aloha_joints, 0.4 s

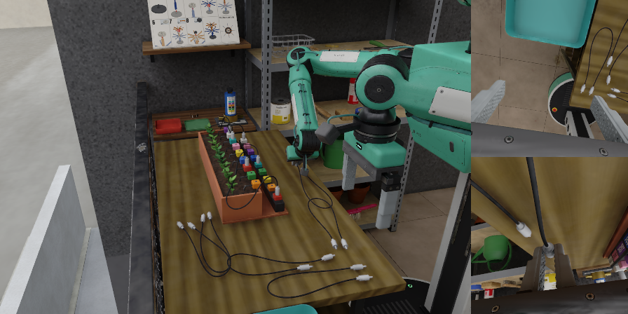R joints 88 48 -124 121 65 -103 -4, 420 -363 881, -6 -67 -74, 100 -9 0, 13. L joints 120 58 -106 95 -74 98 -144, 580 381 1201, 0 0 -100, 0 -100 0, 110. Torso joints 684. Base. Camera 902 882 1569, -17 -88 -45, -98 20 -2
[2.100, 1.017, -1.859, 1.665, -1.285, 1.711, -2.513, 1.00, 1.535, 0.829, -2.166, 2.110, 1.127, -1.801, -0.077, 0.11, 0.684, 0.000, 0.000, 0.000]

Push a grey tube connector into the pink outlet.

[2.093, 1.020, -1.861, 1.671, -1.290, 1.702, -2.512, 1.00, 1.719, 0.873, -2.053, 2.231, 1.456, -1.835, 0.076, 0.00, 0.689, 0.000, 0.000, 0.000]
